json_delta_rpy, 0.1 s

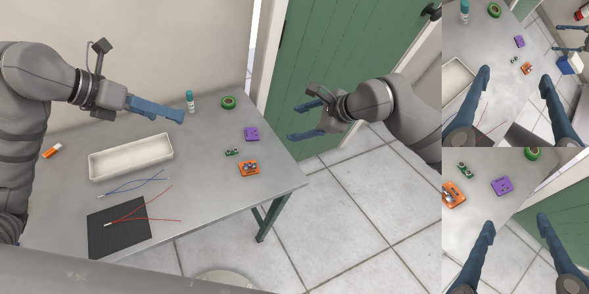R 575 -147 128, 43 41 -81, 90 -15 40, 79. L 443 204 242, 43 -56 -71, -38 -82 42, 94. Camera 93 11 618, 59 9 -80, 15 -99 0

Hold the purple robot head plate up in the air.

{"right": {"position": {"x": 6.7, "y": 16.9, "z": -10.3}, "rotation": {"roll": -4.9, "pitch": 1.8, "yaw": 1.7}, "grip": 0.62}, "left": {"position": {"x": 2.0, "y": -12.2, "z": -8.2}, "rotation": {"roll": 2.7, "pitch": 2.4, "yaw": 2.8}, "grip": 0.75}}
